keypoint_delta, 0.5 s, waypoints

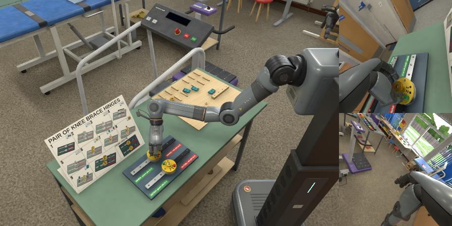R 821 667 1303, 1 100 0, 34 0 94, 96, tips 17 -13 122, 29 106 123, 6 107 125, -18 107 121. L -75 1056 825, 0 100 0, -3 0 100, 36, tips 17 -20 123, 26 -73 124, 6 -73 124, -13 -40 67. Base. Camera 1142, 0 70 72, 100 0 0

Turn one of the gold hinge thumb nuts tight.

R500500500500500500500500500 L500500500501500489500500512t500494500i500506500m500507500r500500500
